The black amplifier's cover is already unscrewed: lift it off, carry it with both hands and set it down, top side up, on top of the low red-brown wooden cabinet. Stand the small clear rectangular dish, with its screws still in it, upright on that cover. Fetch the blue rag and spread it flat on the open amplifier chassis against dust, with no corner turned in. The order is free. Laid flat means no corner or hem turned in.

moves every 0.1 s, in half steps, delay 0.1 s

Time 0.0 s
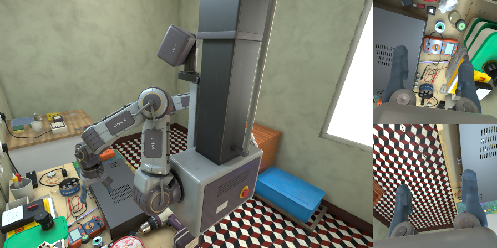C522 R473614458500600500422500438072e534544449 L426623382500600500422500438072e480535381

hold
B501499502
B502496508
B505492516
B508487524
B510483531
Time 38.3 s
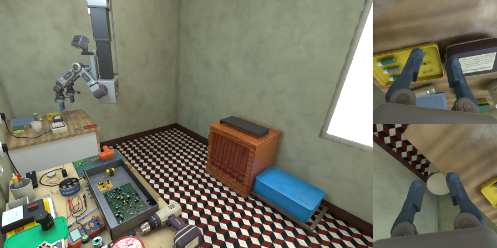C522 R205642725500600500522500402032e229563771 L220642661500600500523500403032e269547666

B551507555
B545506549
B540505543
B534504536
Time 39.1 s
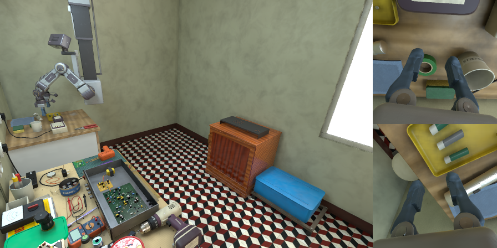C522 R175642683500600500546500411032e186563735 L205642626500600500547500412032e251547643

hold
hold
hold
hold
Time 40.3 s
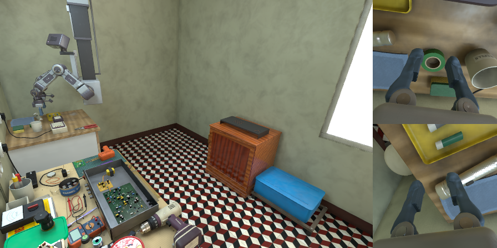C522 R168643678498600498552499415032e184564729 L196643630498600498553499415032e247550641

R447504464497482508500 L413504568497484508500e458548515
R458504470495486507500 L431504552498486507500e466540516
R470502478497490505500 L451502538497490505500e474532512
R481502487 L472500522e485518507
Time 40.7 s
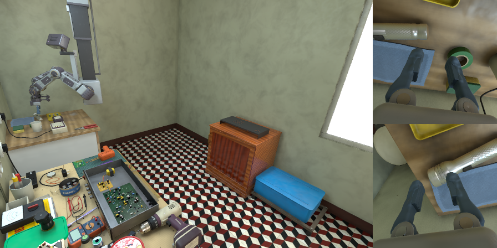C522 R159644671494600495561500421032e185567722 L181644642494600495561500421032e240558643

Le493508504
L495500504
hold
hold
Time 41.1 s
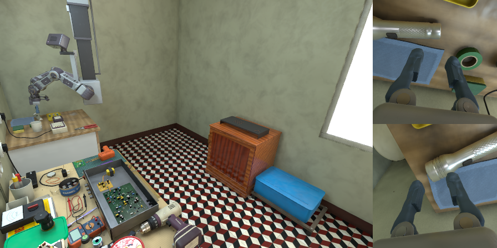C522 R157644670493600494562500422032e185567722 L178644644493600494563500422032e239559643

hold
R492504494502500499500 L492506494502500499500
R483512486503500497500 L481512485503500497500
R464524473505500493500 L465524472506500495500
R449536462506500492500 L452534460508500493500
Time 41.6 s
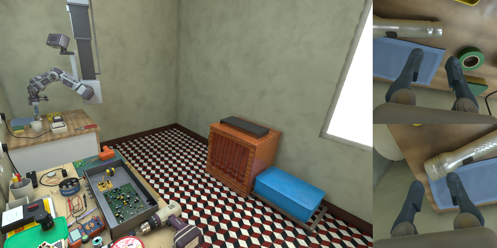C522 R156645669494600495562500422032e185568720 L177645643494600495563500422032e238561643

R441544456506500492500 L444544454506500492500
R442548455505498493500 L445550455506498492500
R456548464505498496500 L457552466
R471548472503496497500 L470552478503500497500
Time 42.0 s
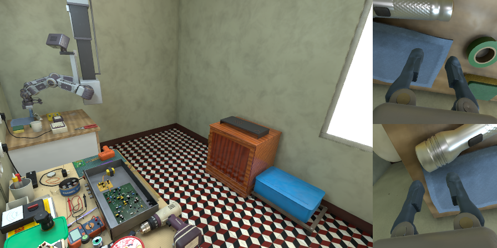C522 R146653662500600499562500422032e190583703 L168653635500600499563500423032e230578640

R486546483 L482550489
R493546492 L490546495
R497542497 L496542498
R497536500 L498536501
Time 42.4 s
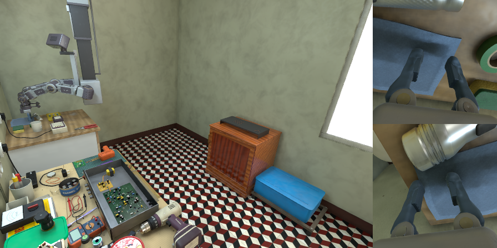C522 R144659660501600500563500423032e191591699 L166659633500600500563500422032e229585639

R499528498 L500528500
R500520500 L500520500
R500512500
L500506500
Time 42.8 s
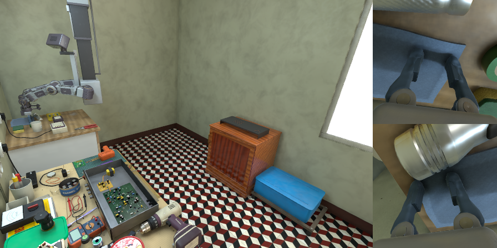C522 R144664660500600500563500423032e191595699 L166664634500600500563500422032e228589639

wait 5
L500504500
R500504500
L500502500
hold
hold
R503504497500500500490 L498502501502500499490
R505502496500500500490 L495502504502500499490
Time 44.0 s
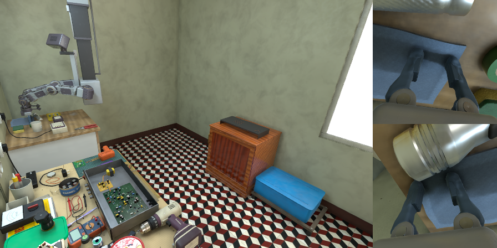C522 R144664660500600500563500423032e191595699 L165664634500600500563500422032e228589639

R508502493500500500490 L494502508500500500490
R509504492 L495502510500500500490
R509504492500500500490 L495502510500500500490
R508502493500500500490 L494502508500500500491
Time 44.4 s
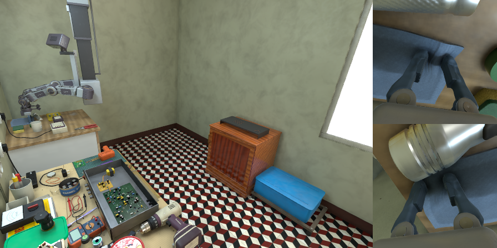C522 R145664659500600500563500423021e192595698 L165664635500600500563500422014e228591640

R509502492500500500491 L495502507500500500494
R508502491500500500494 L497502505
L498500504
hold
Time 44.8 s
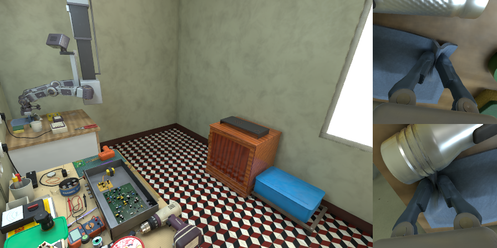C522 R146664658500600500563500423004e193595698 L164664636500600500563500422003e227593641

hold
hold
R500494500 L500494500
R500486500 L500486500
R500468500 L500468500
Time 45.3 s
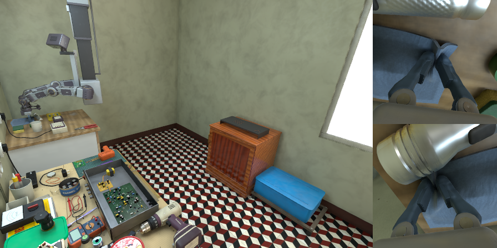C522 R146664657500600500563500423004e193595697 L164664636500600500563500422003e227592641

R500448500 L500448500
R500420500 L500420500
R501396502 L503396500
R511378501500502500500 L510378499
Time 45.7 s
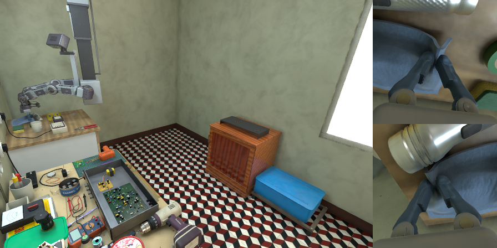C522 R146657657500600500563500423004e193590698 L164657636500600500563500422003e228587641

R524370503502504499500e521420506 L521370500502504499500
R548374506502508499500e525410513 L540374500502508499500
R570382508502512499500 L559382501500512500500
R594394511502516499500 L582392503500516500500
